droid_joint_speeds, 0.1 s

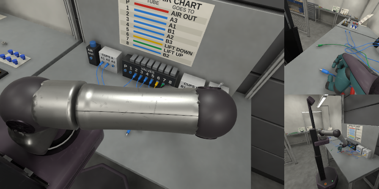R joints 69 84 46 98 140 -61 90, 309 -104 904, -39 -2 -92, -6 100 0, 14, tips 17 26 107, 17 67 108, 6 43 74, -10 40 66, -22 39 59. Torso joints 882. Base. Camera -39 -272 1584, 61 23 -76, 42 -90 7

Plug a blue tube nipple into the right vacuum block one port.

[0.07, 0.07, -0.12, 0.05, -0.09, 0.12, -0.06, 0.86, 0.000, 0.000, 0.000, 0.000, 0.000, 0.000, 0.000, 0.000, 0.000, 0.000, 0.000, 0.000, 0.000, 0.000, 0.000, 0.000, 0.000, 0.000, 0.00]
